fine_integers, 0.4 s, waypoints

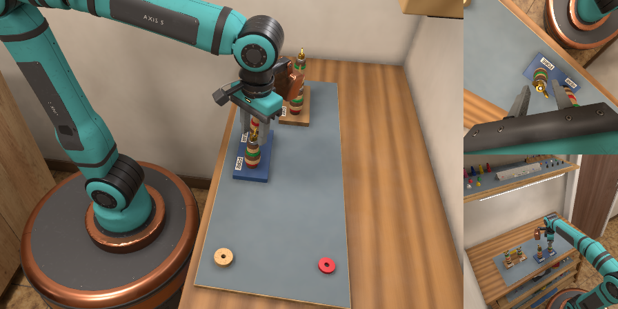R 471 -60 132, 0 0 -100, -76 65 0, 44. Camera 496 -712 712, -8 70 -71, 99 12 0
47128,-6019,13155,13185,-28515,16,4354

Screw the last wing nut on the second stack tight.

47125,-6038,13155,13181,-28507,8,201
